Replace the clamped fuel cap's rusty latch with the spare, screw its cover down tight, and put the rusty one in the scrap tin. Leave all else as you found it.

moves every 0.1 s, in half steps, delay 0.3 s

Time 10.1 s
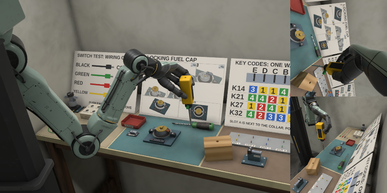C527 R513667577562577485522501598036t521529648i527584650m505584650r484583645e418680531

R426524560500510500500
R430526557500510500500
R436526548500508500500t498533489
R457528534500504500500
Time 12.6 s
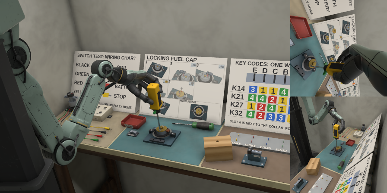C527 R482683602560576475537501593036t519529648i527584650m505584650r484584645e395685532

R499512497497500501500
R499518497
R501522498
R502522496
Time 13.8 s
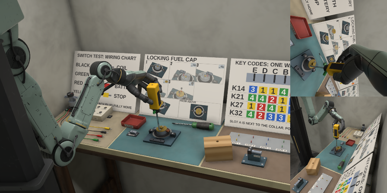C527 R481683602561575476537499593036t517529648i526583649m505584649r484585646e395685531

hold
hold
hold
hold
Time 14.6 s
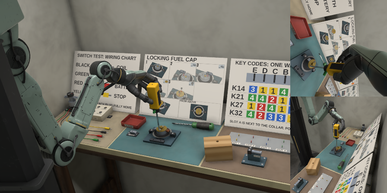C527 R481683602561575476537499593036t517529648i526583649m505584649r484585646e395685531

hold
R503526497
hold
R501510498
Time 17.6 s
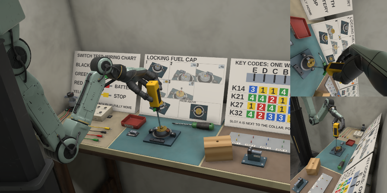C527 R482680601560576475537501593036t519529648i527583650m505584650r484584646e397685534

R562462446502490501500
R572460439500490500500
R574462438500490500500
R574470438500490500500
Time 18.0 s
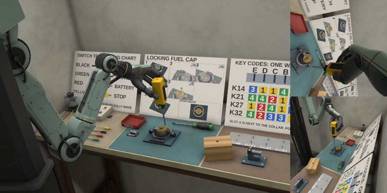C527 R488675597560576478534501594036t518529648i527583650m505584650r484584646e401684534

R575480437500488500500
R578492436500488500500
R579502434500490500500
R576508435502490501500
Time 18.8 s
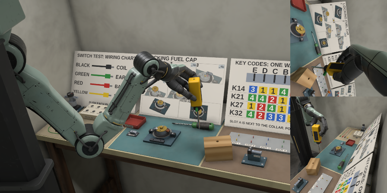C527 R524668568562578491515500599036t518529648i527583650m505584650r484584646e424678528

R524524480
R507514494
R498502499
hold
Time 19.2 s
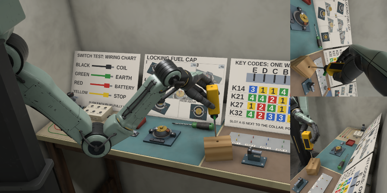C527 R537673558562578495508500600036t518529648i527583650m505584650r484584646e433674523

hold
R498500499500498500500
hold
hold
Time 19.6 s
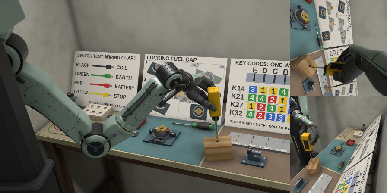C527 R538674557562578495509500600036t518529648i527583650m505584650r484584646e432674522

hold
hold
R499508502503502499500
R498520504504504500500
R498530504
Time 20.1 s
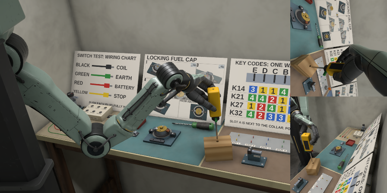C527 R537674557562578495508500600036t518529648i527583650m505584650r484584646e432674522

R499534502
R498548499
R498558499
R498550499t499534489
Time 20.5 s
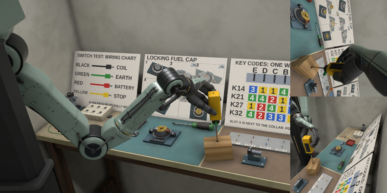C527 R538680558562578496510498600036t518529648i527583650m505584650r484584646e430676522

R498534499
R498516499
hold
hold
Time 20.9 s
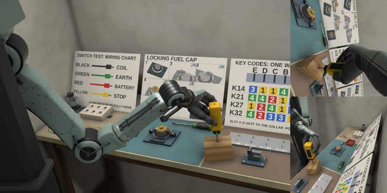C527 R538690558562578496510498600036t517529648i527583650m505584650r484584646e425678521

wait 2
R500500500t499526493i500486497m501492498r500496499
R500502500t500509498i500495499m500497499r500499500
Rt500499500i500501500m500501500r500501500
hold
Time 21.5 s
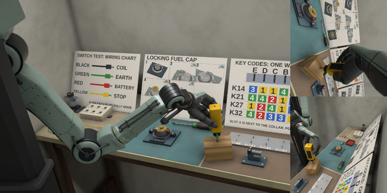C527 R537693558562578496510498600036t517529648i527583650m505584650r484585646e424678521

Ri500501500m500501500r500501500
R498500499t499500500i500501500m500501500r500501500
Rt499498500i500503500m500503500r500503500
R497498501t500493500i500507500m500506500r500506500
R488488502t502491500i500509500m500509500r500509500
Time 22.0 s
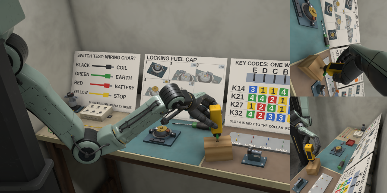C527 R538693558562578496510498600040t517526649i527585650m505586650r484586646e424678521

R478476501t502490500i500510500m500510500r500510500
R468460504t502491500i500510500m500511500r500510499
R462450503t501490500i500511500m500511500r500510499
R459446504t501490500i500511500m500511500r500511500
R462450503t500489500i500511500m500510500r500511500
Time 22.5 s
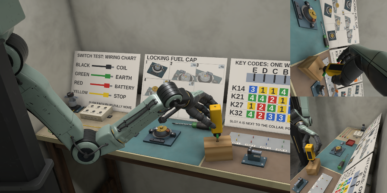C527 R535690558562578496510498600059t518517649i527595650m505596650r484596646e423679521

R471460503t500489500i500510500m500510500r500511500
R480474502
R490486502m500503500r500503500
hold
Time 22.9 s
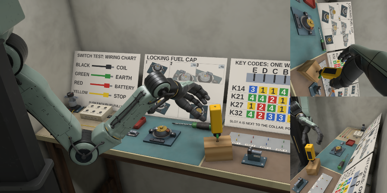C527 R526679559563578496510498600086t519505649i527609650m505610650r484610646e421680522

hold
hold
Rm500499500
Rt500498500i498503500m500484497r500491500
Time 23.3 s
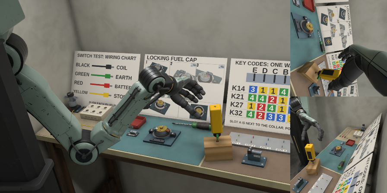C527 R524675559562578496510498600100t519497649i527616650m505616650r484616645e421680522

Rt500494500i495506499m501452478r500460490
Rt500492499i493508498m502445457r501437463
Rt500493499m503460446r502448443
Rm502484464r502476449
hold
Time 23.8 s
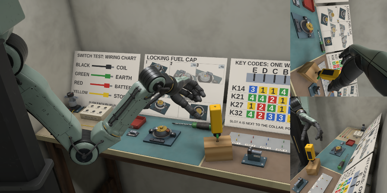C527 R524675559562578496510498600089t519492649i524620650m506579637r484587640e421680522

Rm500499496r501500491
Rr500500497
hold
R497502503t501506501i500492501
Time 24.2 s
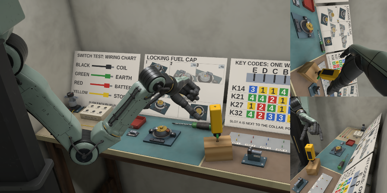C527 R524675559562578496510498600082t519487647i520624648m508552591r486548582e421680522

R487510514500500504500t501510501i500489501
R474520530501498513500t500512501i500488501
R461532546500498520500t500511500i500490500
R451542557500496524500t500510500i500490500
R447546562502496527500t500510500i500490497
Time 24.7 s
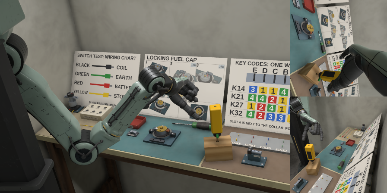C527 R522677561560580496509498600069t520495649i520615649m508552590r486548580e420680522

R444546563501496529500t500509497i500489491
R444544565503496529500t500510490i501490486
R443544567503496529500t501511484i502491485
R446544566501494529500t502509483i502492490
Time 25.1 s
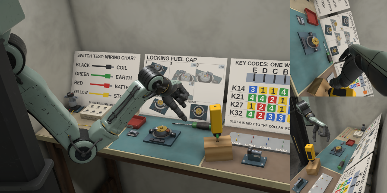C527 R510687574544590497507500600049t520508649i520601648m508552590r486548580e418681526

R446546564501494529500t502508490i502491496
R446548564503496529500t501508496i501490499
R447550562503496528500t500510499i500495500
R451554557502496525500i500496500
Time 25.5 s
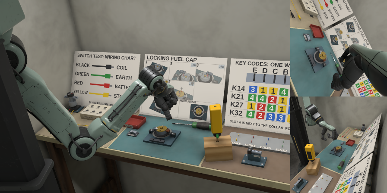C527 R497697588524597498504501600029t522522631i522588631m508552590r486548580e417681530

R459554550502498520500t500505500
R476548531503498512500t501500500
R491540511502498505500t500501500i500499500
R497522501t500498499i500498499
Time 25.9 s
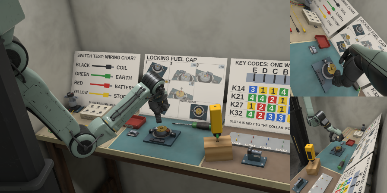C527 R484709601504600499501501600015t522532629i523580631m508552590r486548580e416680534

Rt500503498i501495498m500500498r500500498
Rt500501500i500499500m500501500r501500500
Rt500503500i500498500m500500499r500500499
Rt500500501i500502501m500500501r500500501
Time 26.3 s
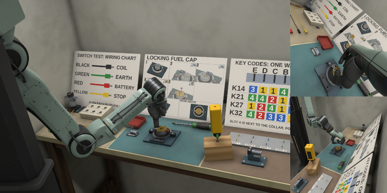C527 R482716604500600500500500600013t522533629i523578631m508552590r486548580e414681534

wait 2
R500516500501502503500t500503500i500498500
R500530500500502504500t500503499i500497499m500500499r500500499
R498532499500500504500t500501500i500499500m500501500r499500500
R500526500t500500499i500499500r500501500
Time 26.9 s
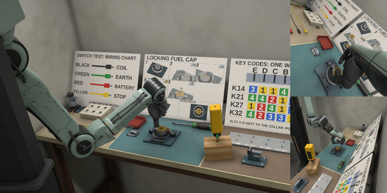C527 R482716604500600500500500600011t523534629i524577630m508552590r487548580e414681534

R500520500499500502500t500505498i501495498m500500498r500500498
R500516500t500501500i500499500m500500501r501500500
R500508500t500502500i500497499m500500499r500500499
Rt499498501i499502501m500500501r500500501
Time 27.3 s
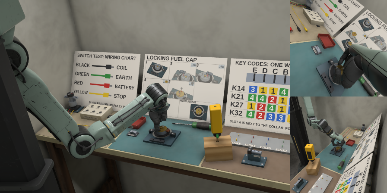C527 R482722604497600500500500600009t523537628i524576630m508553589r486549580e414681534

Rt500499501r500500501
hold
Rt500501501i500499501
Rt500505500i501496500
Ri501495500
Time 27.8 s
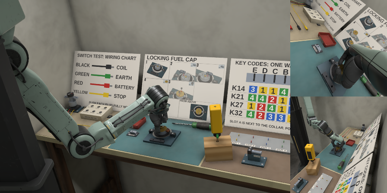C527 R482724604496600500501500600006t522538628i524574630m508552589r487549580e414681534

Rt500504500i500495500
Rt500503500i500495500
Ri500495500
Rt500503500i501495500
Rt500500499i500499500
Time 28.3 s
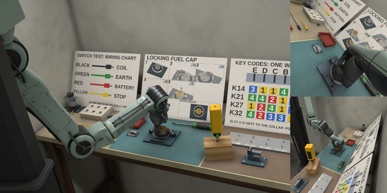C527 R482724604496600500501500600000t522543629i525570630m508552589r487549580e414681534

Ri500500499m500500498r500500498
Rm500500497r500500497
Rt500502500i500499500m500500497r500500497
Rm500500498
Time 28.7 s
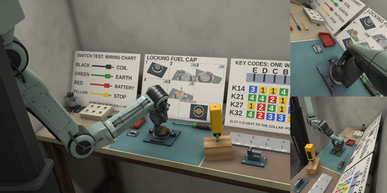C527 R482724604496600500501500600000t522544629i525566631m508552589r487549580e414681534

Rr500500499
Rm500500499
R500498500i500498499
R500494500
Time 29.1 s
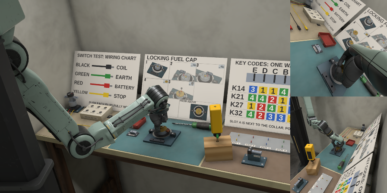C527 R482724604496600500501500600000t522544629i525566631m508553586r487549576e414681534

R500490500
R500486500
R500486500
R500486500
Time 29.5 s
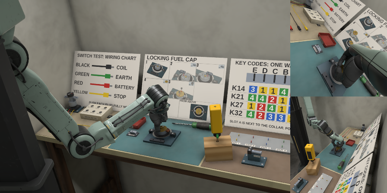C527 R482723604496600500501500600000t522544629i525566631m508553585r487549576e414681534

hold
hold
hold
hold
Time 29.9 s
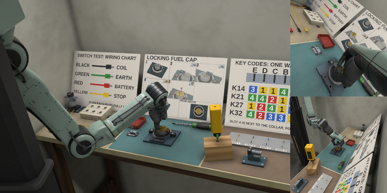C527 R482720604497600500501500600000t522544629i525566631m508553585r487549576e414681534

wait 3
R498500495501498492500
R495500487503496484500
R489500480503496477500
R489498476504494471500
R489500471503494467500
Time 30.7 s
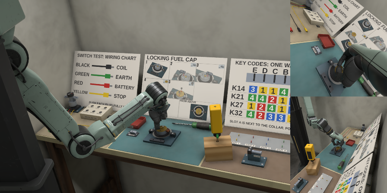C527 R482720604499600500500500600000t522544629i525566631m508553585r487549576e414681533

R489502471504494465500
R489504471505492467500
R490504472505492467500
R490504472503494467500
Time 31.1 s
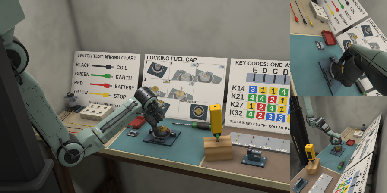C527 R481720599516599503496497600000t522544629i525566631m508553585r487549576e402685527

R488504473503494467500
R490504474505492467500
R491506476505494469500
R493508480504496471500
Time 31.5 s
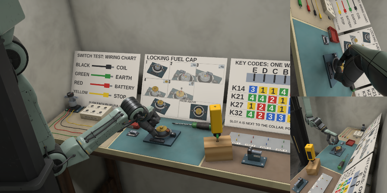C527 R479720593543590509489495599000t522544629i525566631m508553585r487549576e388687519

R494512484503496473500
R495514487502494475500
R496514489503494477500
R498512490503496477500
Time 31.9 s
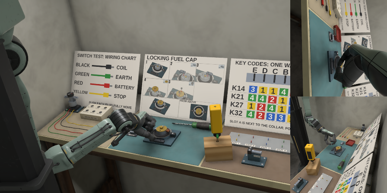C527 R478721588562577515483495598000t522544629i525566631m508553585r487549576e375686513

R495512491503496477500
R495514491503496477500
R496514489503496477500
R498514490503494477500
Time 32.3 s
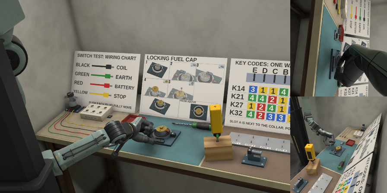C527 R478723585574564519479496598000t522544629i525566631m508553585r487549576e367685510

R498514490503494477500
R498514490503496477500
R498514490502496479500
R497518492503496484500
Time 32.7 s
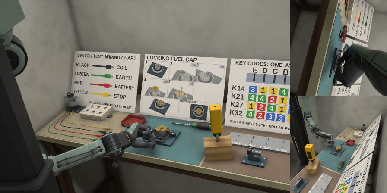C527 R478725583582552523475497597000t522544629i525566631m508553585r487549576e362684508

R498520495502498490500
R501520498501500494500
R501518498499500497500
R500510500
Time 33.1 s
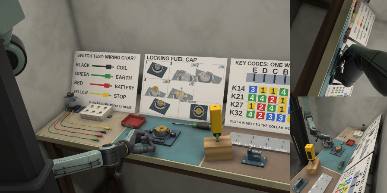C527 R477728581589536528471499596000t522544629i525566631m508553585r487549576e359684508

hold
hold
hold
Rt500501500i500499500
